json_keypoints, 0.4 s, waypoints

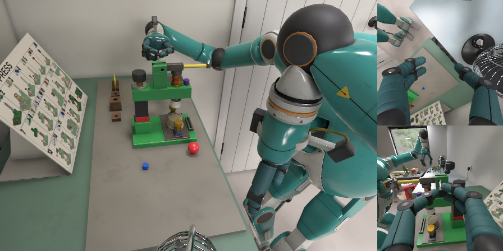R 436 -357 252, 23 97 1, 97 -23 -1, 5, tips 0 -10 143, 12 10 145, -12 13 145. L 446 223 269, 0 0 -100, 81 58 0, 56, tips 0 37 145, 12 -36 146, -12 -36 147. Base. Camera 674 430 599, -33 -72 -61, -92 38 5
{"right": {"points": [408.4, -473.5, 250.4, 423.9, -353.9, 251.9, 448.0, -359.5, 251.7], "thumb": [0.0, -10.2, 143.1], "index": [11.5, 9.9, 144.8], "middle": [-11.5, 13.3, 145.1]}, "left": {"points": [445.2, 223.4, 388.7, 476.5, 245.3, 268.7, 414.7, 201.1, 268.6], "thumb": [0.0, 37.3, 145.5], "index": [11.5, -35.8, 146.3], "middle": [-11.5, -36.0, 146.8]}, "base": [0.0, 0.0, 0.000]}

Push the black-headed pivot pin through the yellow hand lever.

{"right": {"points": [410.4, -465.2, 250.1, 428.4, -346.1, 251.7, 447.8, -350.7, 251.5], "thumb": [0.0, 11.7, 131.0], "index": [11.5, -6.0, 137.6], "middle": [-11.5, -9.6, 133.2]}, "left": {"points": [445.2, 223.4, 388.7, 476.6, 245.4, 268.8, 414.6, 201.1, 268.6], "thumb": [0.0, 37.5, 145.5], "index": [11.5, -35.8, 146.2]}}
